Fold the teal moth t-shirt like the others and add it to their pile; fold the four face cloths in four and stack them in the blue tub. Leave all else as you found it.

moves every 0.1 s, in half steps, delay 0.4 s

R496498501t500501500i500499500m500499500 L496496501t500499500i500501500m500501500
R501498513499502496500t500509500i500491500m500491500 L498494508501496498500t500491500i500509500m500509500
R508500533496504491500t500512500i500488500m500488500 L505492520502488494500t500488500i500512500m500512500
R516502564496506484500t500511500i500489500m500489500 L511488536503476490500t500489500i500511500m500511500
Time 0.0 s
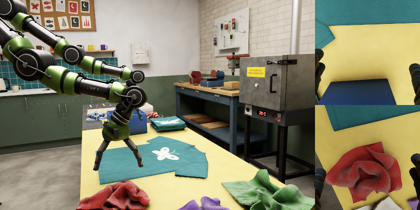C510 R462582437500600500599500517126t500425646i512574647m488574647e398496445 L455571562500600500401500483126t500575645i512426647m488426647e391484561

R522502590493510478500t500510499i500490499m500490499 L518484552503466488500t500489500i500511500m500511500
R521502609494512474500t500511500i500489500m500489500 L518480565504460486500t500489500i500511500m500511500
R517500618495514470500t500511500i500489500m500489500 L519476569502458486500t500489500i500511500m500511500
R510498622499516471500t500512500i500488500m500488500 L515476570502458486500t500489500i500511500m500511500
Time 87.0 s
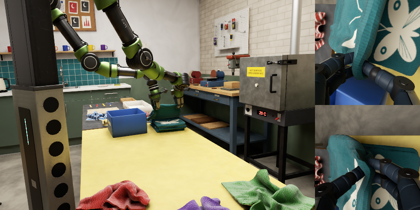C510 R530570630503590542537538415001t500490644i512508646m488508645e477493536 L495571620504586550536546419002t500497641i512477645m488480646e405493586

R506528464 L506528464496500498500
R505524466497500500500 L504526468
R504518475 L503520473497500500500
R503512480 L501514482t500483489
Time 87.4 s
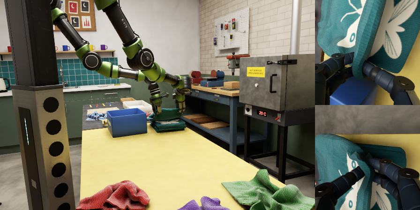C510 R532576622502591541537538415001t500490644i512508646m488508645e479493534 L497577612503587549537545418002t500497641i512478645m488480646e409491584

R499506488 L499506488
R498502494
hold
hold
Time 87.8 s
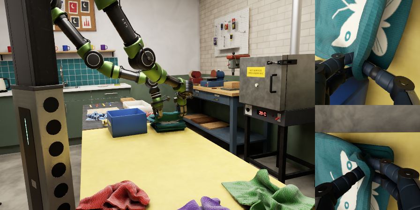C510 R533580618502591540537537415001t500490644i512508646m488508645e480493533 L498581607504588548537543418002t500497641i512478645m488480646e411490583

L497498500
hold
hold
hold
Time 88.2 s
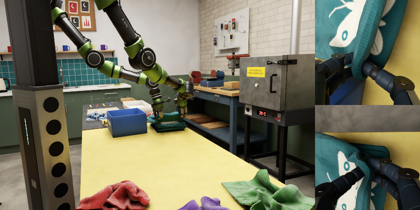C510 R534582616502592540537537415001t500490644i512508646m488508645e480493533 L498583606504588547537543417002t500497641i512478645m488480646e412489583

hold
R497496502 L496498501
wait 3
R497498500
hold
hold
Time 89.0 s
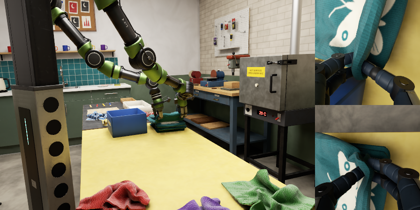C510 R534582616502592540537537415001t500490644i512508646m488508645e480492533 L498583606504588547537543417002t500497641i512478645m488480646e412489583

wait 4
L497498500
L499498498
R499498498 L501498494
R500498500 L501500492
L501500492
R500500500 L501500492
L502498493
L501498494
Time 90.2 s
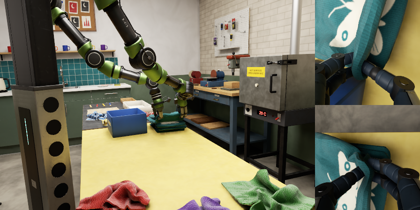C510 R534582616502592540537537415001t500490644i512508646m488508645e481492533 L499583606504588547537543417002t500497641i512478645m488480646e413489582

hold
hold
hold
hold
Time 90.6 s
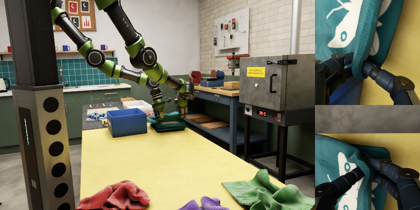C510 R534582617502592540537537415001t500490644i512508646m488508645e481492534 L500583604504588547537543417002t500497641i512478645m488480646e414488582

hold
R499496498t500522488m500482492 L496498498t500484490
R499496496t500512494i500491495m500492496 L496496495t500495496i500511497m500512496
R500494493t500490500i500512500m500512500 L498496494t500516503i500501500m500500499
Rt500475502i500522501m500526501 L498496494t500527504i500493501m500491501
R498494494t500472502i500525501m500526501 L498496494t500532503i500491501m500489501
R498494494i500522500m500521501 L500494493t500525501
R500494493t500491500i500511500m500509500 L498494494t500512500
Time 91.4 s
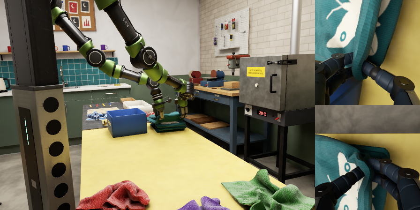C510 R534582616502592540537537415002t500490644i512508646m488508646e482492534 L500583604504588547537543417002t500498642i512478645m488480646e414488582

R500494493t500498500 L498494494t500503500
R500494493i500501500 L498496494
R498494494t500501500 L500496493
R498494494 L500494493
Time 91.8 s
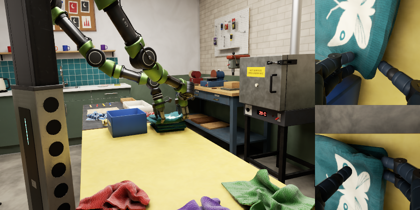C510 R535582615502592540537537415051t500464646i512531647m488533647e481492533 L500583603504588547537543417040t500528645i512471646m488471646e414488582

R500494493 L500494493
R500492490 L498492491
R499488488 L499488488
R500484483 L500484483
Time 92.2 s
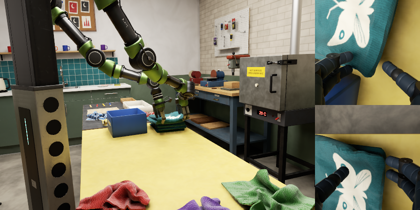C510 R535581614502592540537536415057t500462646i512536647m488536647e480493532 L500582602504588547537543417045t500532645i512470646m488470646e414488581

R500480480 L500480480
R501476477 L501478477
R501476477 L501476477
R503474478 L500474480
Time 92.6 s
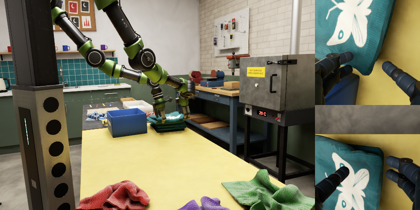C510 R536580613502592540537537415056t500463646i512536647m488536647e480494530 L501581600504588547537543417045t500532645i512470646m488470646e414488580

R502472479 L499472486
R503470483 L499470488
R502470486 L498470491
R502470486 L497470492
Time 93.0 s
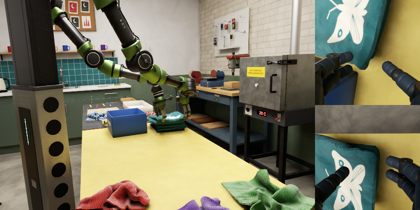C510 R536577610502592540537537415056t500463646i512536647m488536647e477496527 L501578597504588547537543417045t500532645i512470646m488470646e412489579

R502468486 L498470494
R503470488 L498470494
R502474489 L498474494
R501480492 L496480495
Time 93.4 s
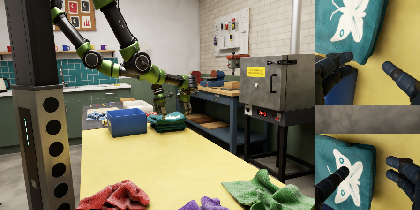C510 R537572606502592540537537415056t500463646i512536647m488536647e474498524 L502573595504588547537543417045t500532645i512470646m488470646e410491578

R500486493 L496486495
R500490497 L498490497
hold
R497496500
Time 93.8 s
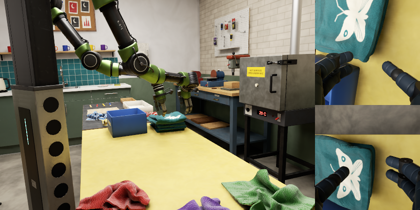C510 R538568604502592540537537415056t500463646i512536647m488536647e473499522 L502569594504588547537543417045t500532645i512470646m488470646e409491577

hold
hold
L495498511494494499500
L493496520488486497500
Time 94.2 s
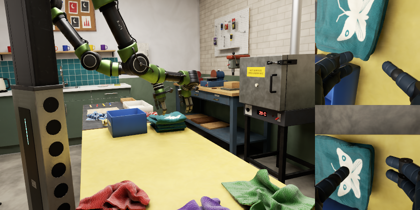C510 R538566604502592540537536415056t500463646i512536647m488536647e473499522 L502567593504588547537543417045t500532645i512470646m488470646e409492577

L490496534482478493500
L489496545478472491500
L488496551476468491500
L486496555473466490500
L485496553473466490500
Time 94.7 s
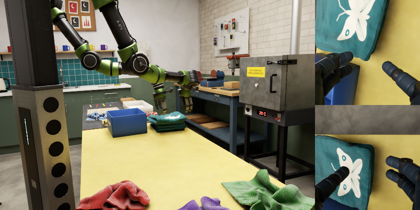C510 R538566603502592540537537415056t500463646i512536647m488536647e473499522 L502567594503589545539540417045t500532645i512470646m488470646e408492578

L485496553473466490500
L486496552473468490500
L486494552475468489500
L486496552475466489500
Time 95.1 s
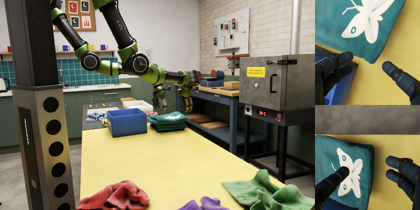C510 R538566604502592540537537415056t500463646i512536647m488536647e473499522 L500567603501595531558525422045t500532645i512470646m488470646e405493584

L483498552475466489500
L483500552473466490500
L483502552474466492500
L483502552480464493500
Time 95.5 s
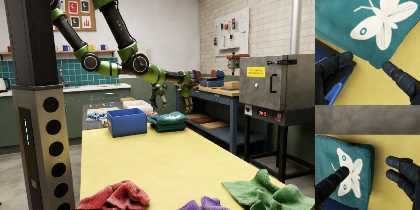C510 R538566603502592540537537415056t500463646i512536647m488536647e473499522 L498566611501599517571511431045t500532645i512470646m488470646e403494588

L483504555486462495500
L480506557493460500500
L479508560498458504500
L478512561502458506500
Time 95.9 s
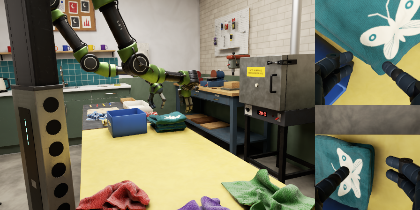C510 R538566603502592540537537415056t500463646i512536647m488536647e473499522 L496566619505600502584497446045t500532645i512470646m488470646e400494593

L479514560502458506500
L479514560502456506500
L478514558502456506500
L480512554502460506500
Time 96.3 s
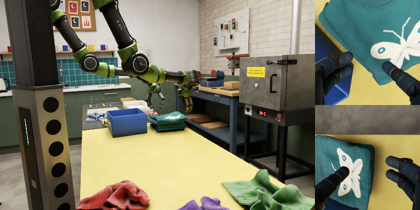C510 R538566604502592540537537415056t500463646i512536647m488536647e472499522 L493568630506600497595494470045t500532645i512470646m488470646e398495597

L481512549502466503500
L486508538502472503500
L487506527502480503500
L492502516501488502500
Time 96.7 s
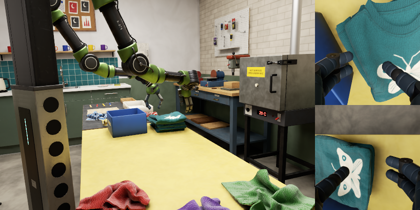C510 R538566604502592540537536415056t500463646i512536647m488536647e472499522 L490570639503600499600497492045t500532645i512470646m488470646e398494598

hold
hold
hold
L496504498
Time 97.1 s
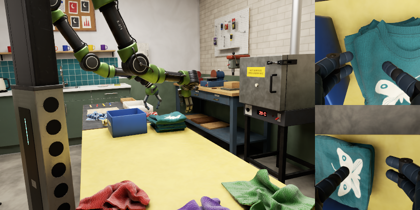C510 R538566604502592540537536415056t500463646i512536647m488536647e472499522 L488572646500600500600500510045t500532645i512470646m488470646e399493600

L498512497500498500500
L498520497
L498526497
L498530497500498500500
L498530497
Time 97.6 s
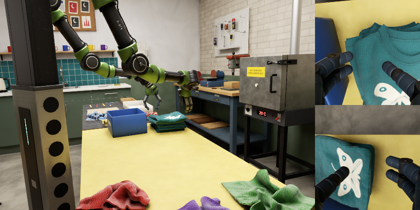C510 R538566604502592540537536415056t500463646i512536647m488536647e472499522 L487573647500600500599500512045t500532645i512470646m488470646e399493601

L498530497500496500500
L498530497
L496530495
L496526495
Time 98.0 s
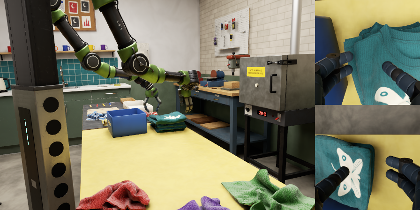C510 R538566604502592540537536415056t500463646i512536647m488536647e472499522 L487577647500600500599500513045t500532645i512470646m488470646e400492601

L498518497502498499500
L499512498
hold
L497502500
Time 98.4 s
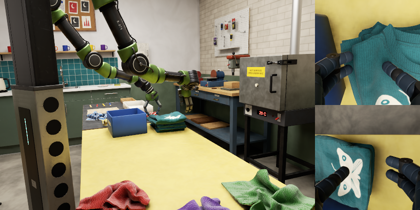C510 R538566604502592540537536415056t500463646i512536647m488536647e472499522 L487583647500600500599500515045t500532645i512470646m488470646e403490603

L496500498
hold
hold
Lt500496500i500504500m500503500
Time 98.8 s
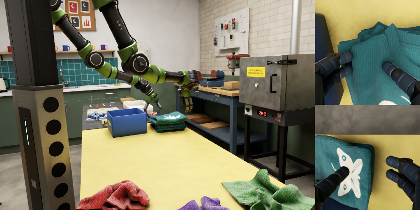C510 R538566604502592540537536415056t500463646i512536647m488536647e472499522 L488586646500600500599500516045t500532645i512470646m488470646e404489603

Lm500504500
Lt500495500i500504500
Lt500495500i500504500m500504500
Li500504500m500504500
Lt500496500i500504500m500504500
Lt500496500i500504500m500504500
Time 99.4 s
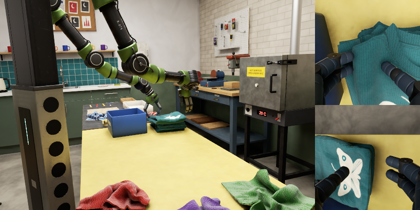C510 R538566604502592540537536415056t500463646i512536647m488536647e472499522 L488586646500600500599500516039t500528645i512473646m488472646e404489603

Lt500496500i500504500m500504500
Lt500496500i500504500m500504500
Lt500496500i500504500m500504500
Lt500496500i500504500m500504500
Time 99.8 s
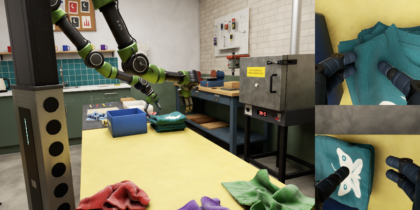C510 R538566604502592540537536415056t500463646i512536647m488536647e472499522 L488586646500600500599500516031t500524645i512476646m488476646e404489603

Lt500496500i500504500m500504500
Lt500495500i500504500m500504500
Lt500495500i500504500m500504500
Lt500495500i500504500m500504500
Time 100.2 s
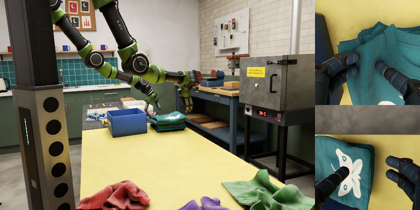C510 R538566604502592540537536415056t500463646i512536647m488536647e472499522 L488586646500600500599500516022t500520645i512481646m488480646e404489603

Lt500495500i500504500m500504500
Lt500495500i500504500m500504500
Lt500495500i500504500m500504500
Lt500495500i500504500m500504500
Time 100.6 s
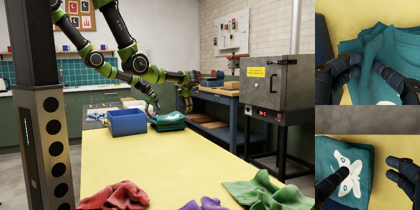C510 R538566604502592540537536415056t500463646i512536647m488536647e472499522 L488586646500600500599500516012t500514645i512486646m488485646e404489603

Lt500494500i500505500m500505500
Lt500494499i500505500m500505500
Lt500498499i500506500m500506500
Li500507499m500507499
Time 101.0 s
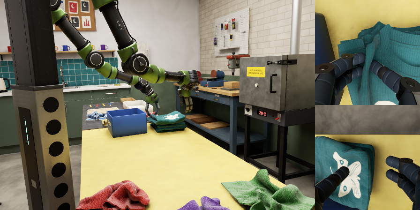C510 R538566604502592540537536415056t500463646i512536647m488536647e472499522 L488586646500600500599500516004t500510646i512489646m488488646e404489603

Li500508499m500508499
Li500508498m500509498
Lt500491496i500507497m500507497
Lt500480491i500514493m500514493
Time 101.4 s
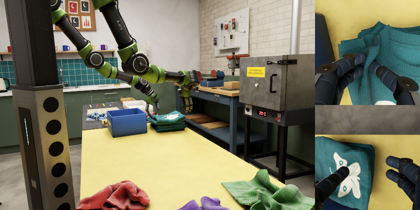C510 R538566604502592540537536415056t500463646i512536647m488536647e472499522 L488586646500600500599500516002t500510647i512491648m488490648e404489603

Lt500471484i500521489m500520489
Lt500469482i500523487m500522487
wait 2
Lm500521488
hold
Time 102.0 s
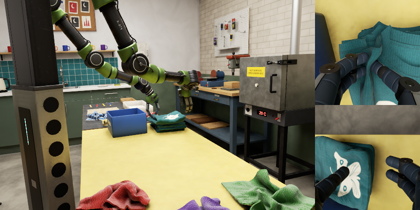C510 R538566604502592540537536415056t500463646i512536647m488536647e472499522 L488586646500600500599500516000t500510647i512493648m488495647e404489603

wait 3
L496492498
L496488498
L496482498
L496478498
L495474496
L495472496
L492474496499500496500
L489474495500500490500
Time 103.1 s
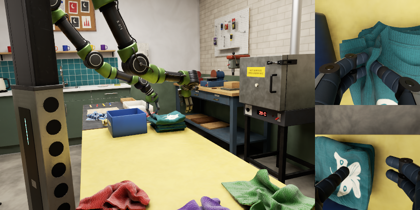C510 R538566604502592540537536415056t500463646i512536647m488536647e472499522 L487584646500600500599500516000t500510647i512493648m488495647e403490602

L488476494502500486500
L488480494502500486500
L489484495502500489500
L490488497501500492500
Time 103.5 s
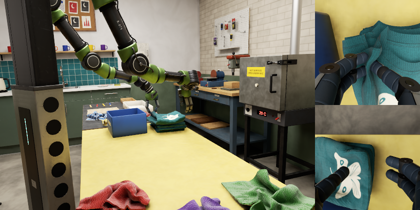C510 R538566604502592540537537415056t500463646i512536647m488536647e472499522 L487580646501600500599499516000t500510647i512493648m488495647e400493601

hold
hold
hold
hold
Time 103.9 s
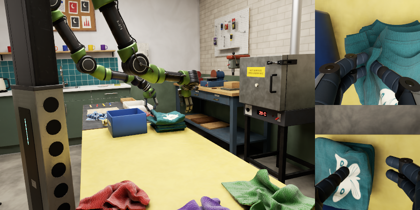C510 R538566603502592540537537415056t500463646i512536647m488536647e472499522 L486577645508600501598492516000t500510647i512493648m488495647e394497597

hold
hold
hold
hold
hold
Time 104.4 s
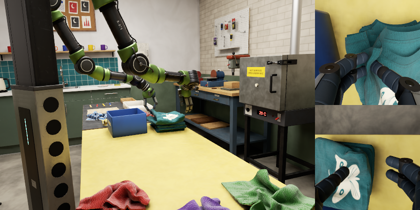C510 R538566604502592540537536415056t500463646i512536647m488536647e473499522 L485576645510599502598490516000t500510647i512493648m488495647e392497596

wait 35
L497502500
L494506499500500503500
L493512500499500506500
L492514499499500508500
L492518499499500508500
L492518499499500508500
L493520500499500508500
L493520500
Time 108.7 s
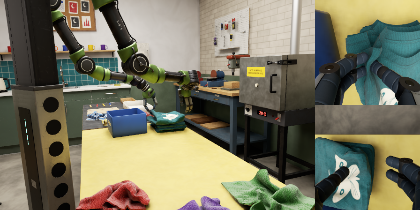C510 R538566604502592540537536415056t500463646i512536647m488536647e473499522 L485578645508600501598492516000t500510647i512493648m488495647e393497597

L494520502499500506500
L496516501
L496512501500500503500
L494510499500500503500
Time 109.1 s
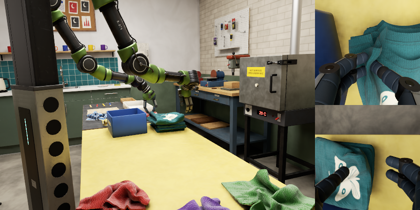C510 R538566604502592540537536415056t500463646i512536647m488536647e473499522 L484581645504600501599496516000t500510647i512493648m488495647e395496598

L497504500
hold
hold
hold
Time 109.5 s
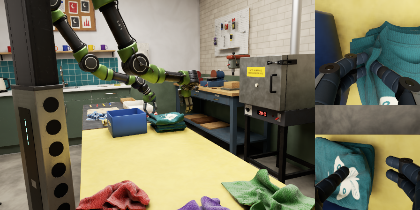C510 R538566604502592540537536415056t500463646i512536647m488536647e472499522 L483584645501600500599499516000t500510647i512493648m488495647e398494600

hold
Lm500521489
L496496498t500480489i500515492m500512493
Lt500498496i500498497m500496498
L496496498t500512499i500486499m500484500
L496496498t500515500i500483500m500483500
Lt500516501i500484501m500484501
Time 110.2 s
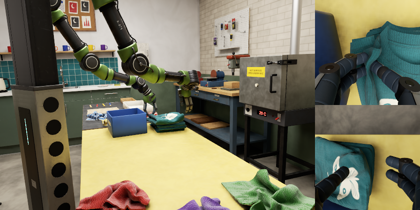C510 R538566604502592540537536415056t500463646i512536647m488536647e472499522 L483585645500600500599500516000t500510647i512493648m488495647e399493600

L496494498t500507500i500493500m500493500
Lt500501500m500498500
L497494500
L496494501
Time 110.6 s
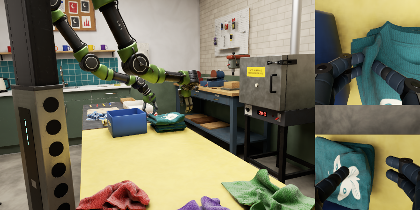C510 R538566604502592540537536415056t500463646i512536647m488536647e472499522 L483585645500600500599500516023t500521646i512481647m488481647e398494600

L494490499
L493486498
L493478498
L493472498
